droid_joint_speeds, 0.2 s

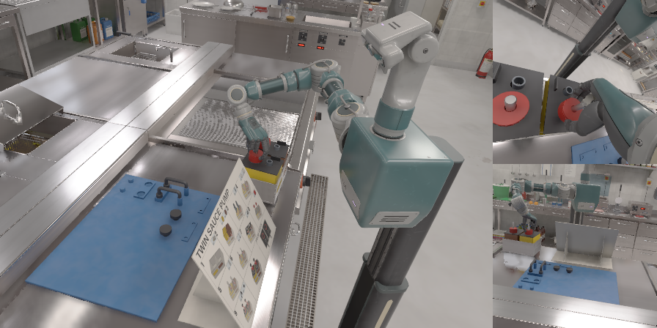R joints 64 96 -78 103 120 -98 -126, 275 -424 177, -1 0 -100, -66 75 0, 44, tips 15 18 124, 25 76 125, 6 77 125, -10 40 60, -21 39 54. Torso joints 839. Base. Camera 475 683 892, -12 -82 -57, -99 9 8

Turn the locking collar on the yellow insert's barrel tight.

[0.28, 0.46, -0.44, 0.07, 0.52, 0.94, 1.15, 0.70, 0.001, 0.006, -0.001, 0.000, 0.000, 0.000, 0.000, 0.000, 0.000, 0.000, 0.000, 0.000, -0.001, 0.000, -0.006, -0.001, 0.000, 0.000, 0.00]
